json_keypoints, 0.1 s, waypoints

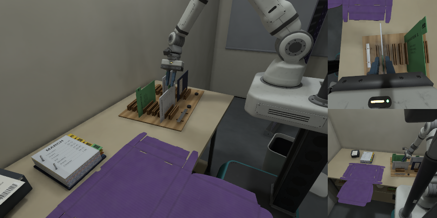R 549 157 182, -5 42 -91, 99 13 1, 17. Base. Camera 125 904 535, 45 -73 -51, -86 -51 -3
{"arm": {"points": [554.1, 106.9, 290.7, 530.1, 154.7, 181.6, 567.2, 159.3, 181.9]}, "base": [0.0, 0.0, 0.000]}

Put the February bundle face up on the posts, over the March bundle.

{"arm": {"points": [554.4, 107.0, 270.3, 530.4, 154.8, 161.3, 567.5, 159.4, 161.6]}, "base": [1.0, 0.0, 0.000]}
